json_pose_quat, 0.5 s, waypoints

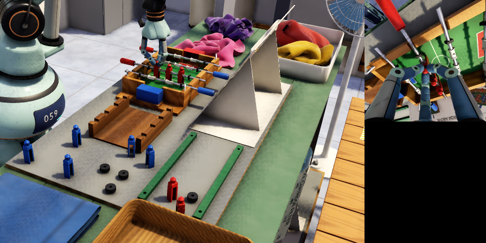R 251 315 99, 8 0 -100, 84 54 6, 8, tips 0 -11 146, 10 6 146, -11 7 147. Base. Camera 885 -962 726, -32 79 -52, 91 41 6
{"arm": {"position": [0.251, 0.315, 0.099], "rotation": [0.034, 0.479, 0.877, 0.018], "gripper": 0.008, "thumb": [0.000, -0.011, 0.146], "index": [0.010, 0.006, 0.146], "middle": [-0.011, 0.007, 0.147]}, "base": [0.000, 0.000, 0.000]}

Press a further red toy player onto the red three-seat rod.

{"arm": {"position": [0.252, 0.315, 0.102], "gripper": 0.000, "thumb": [-0.001, 0.000, 0.140], "index": [-0.004, -0.002, 0.138], "middle": [0.008, -0.005, 0.134]}}
